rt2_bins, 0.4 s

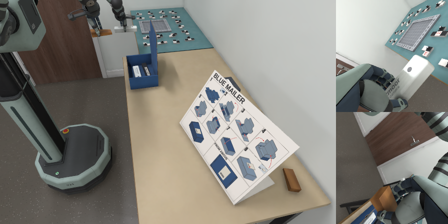R 382 -29 1113, 15 4 -99, -26 97 0, 30, tips 13 17 104, 17 60 105, 4 59 105, -11 59 103. L 503 415 937, 1 14 -99, -8 -99 -14, 31, tips 13 -16 105, 18 -60 105, 3 -60 105, -10 -60 102. Base. Camera 520 -976 1511, 14 69 -71, 98 -19 1

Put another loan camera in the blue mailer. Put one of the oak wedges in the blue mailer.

0 149 106 111 137 130 72 208 128 128 128 128 128 128 128 128 128 128 128 128 132 83 125 128 129 78 204 128 128 128 128 128 128 128 128 128 128 128 128 128 128 128
